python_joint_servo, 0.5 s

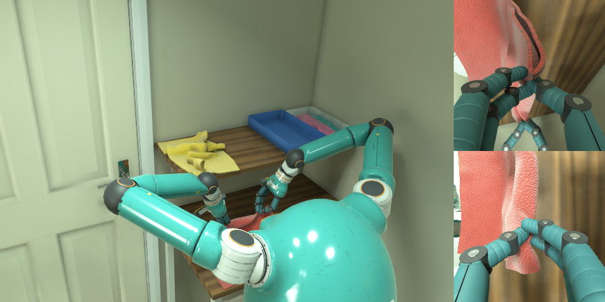R joints 103 77 -97 130 89 -44 76, 395 -127 182, 22 40 -89, 97 -6 22, 0, tips 0 -9 144, 12 -1 144, -12 8 147. L joints 101 60 -89 124 -97 49 83, 404 32 180, 21 -41 -89, 96 -6 26, 0, tips 0 5 146, 12 -10 147, -12 -1 146. Torso joints 484. Base. Camera -599 680 1069, 74 -49 -46, -53 -85 4
right.servo_j([1.798, 1.346, -1.696, 2.273, 1.554, -0.761, 1.330])
right.gripper.move(0.000)
right.move_thumb(0.000, -0.009, 0.144)
right.move_index(0.012, -0.001, 0.144)
right.move_middle(-0.012, 0.008, 0.147)
left.servo_j([1.756, 1.041, -1.557, 2.164, -1.698, 0.859, 1.448])
left.gripper.move(0.000)
left.move_thumb(0.000, 0.005, 0.146)
left.move_index(0.012, -0.010, 0.147)
left.move_middle(-0.012, -0.001, 0.146)
torso.move(0.484)
base.move(0.000, 0.000, 0.000)

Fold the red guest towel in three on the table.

right.servo_j([1.754, 1.311, -1.705, 2.239, 1.355, -0.719, 1.402])
right.move_thumb(0.000, -0.003, 0.141)
right.move_index(0.012, -0.003, 0.144)
right.move_middle(-0.012, -0.001, 0.143)
left.servo_j([1.717, 1.014, -1.574, 2.134, -1.885, 0.833, 1.495])
left.move_thumb(0.000, -0.005, 0.141)
left.move_index(0.012, -0.001, 0.144)
left.move_middle(-0.012, 0.004, 0.144)
